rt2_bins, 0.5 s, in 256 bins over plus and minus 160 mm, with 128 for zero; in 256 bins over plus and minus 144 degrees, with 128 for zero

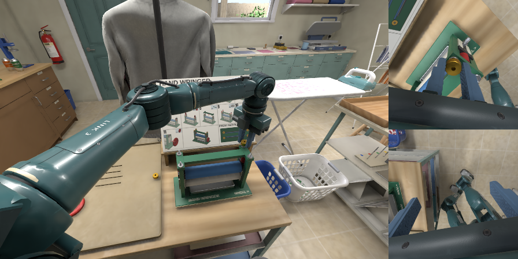R 336 -300 355, 0 0 -100, -69 -72 0, 110. L 567 17 212, 0 1 -100, -55 -84 -1, 24. Base. Head 21 36. Camera 110 32 576, 75 29 -59, 36 -93 0

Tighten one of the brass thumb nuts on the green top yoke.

0 128 128 128 128 128 128 0 128 128 128 128 128 128 165 128 128 128 128 128
